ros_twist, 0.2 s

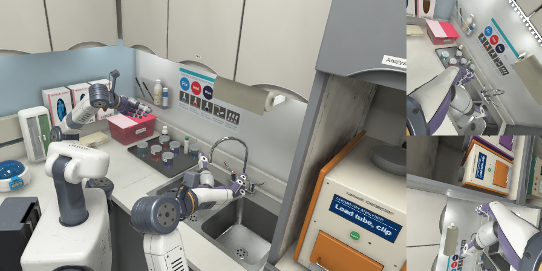R 443 -113 1501, 32 94 16, 87 -22 -43, 96, tips 15 -12 123, 21 106 124, 4 106 125, -13 107 122, -28 104 102. L 250 482 1396, 94 -3 -35, 10 -93 35, 86, tips 15 3 125, 21 -97 126, 4 -99 125, -12 -98 122, -28 -99 105. Base. Camera 286 -690 1893, 16 87 -46, 99 -14 8

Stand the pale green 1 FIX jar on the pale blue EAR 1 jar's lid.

right_twist: {linear: {x: 0.000, y: 0.000, z: 0.000}, angular: {x: 0.00, y: 0.00, z: 0.00}}
right_gripper: {position: 0.096}
right_thumb: {thumb_x: 0.000, thumb_y: 0.000, thumb_z: 0.000}
right_index: {index_x: 0.000, index_y: 0.000, index_z: 0.000}
right_middle: {middle_x: 0.000, middle_y: 0.000, middle_z: 0.000}
right_ring: {ring_x: 0.000, ring_y: 0.000, ring_z: 0.000}
right_little: {little_x: 0.000, little_y: 0.000, little_z: 0.000}
left_twist: {linear: {x: 0.073, y: 0.173, z: -0.138}, angular: {x: 0.17, y: 0.38, z: 0.26}}
left_gripper: {position: 0.076}
left_thumb: {thumb_x: 0.000, thumb_y: -0.020, thumb_z: -0.002}
left_index: {index_x: 0.000, index_y: 0.024, index_z: -0.003}
left_middle: {middle_x: 0.000, middle_y: 0.018, middle_z: 0.000}
left_ring: {ring_x: 0.000, ring_y: 0.000, ring_z: 0.000}
left_little: {little_x: 0.000, little_y: 0.000, little_z: 0.000}
cmd_vel: {linear: {x: 0.000, y: 0.000}, angular: {z: 0.00}}
